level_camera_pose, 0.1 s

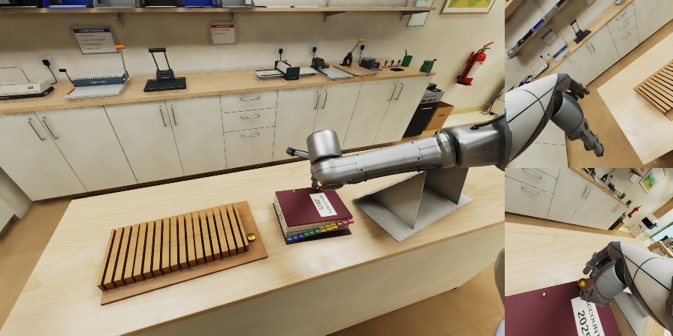R 224 488 542, 1 100 -1, 54 0 84, 30, tips 15 28 134, 26 74 135, 7 73 135, -11 45 64. L -566 207 176, 0 100 0, 21 0 -98, 104, tips 9 10 133, 25 -112 135, 6 -113 135, -11 -113 131. Base. Head -12 38. Camera 586, 0 62 79, 100 0 0
R556622386501600499554500584030t500500500i500500500m500500500r500500500 L359552294500600500521500402104t500500500i500500500m500500500r500500500 B500500500 E500500

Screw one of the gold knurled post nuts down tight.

R556622385501600499507500600032t500499500i499501500m500502500r500499506
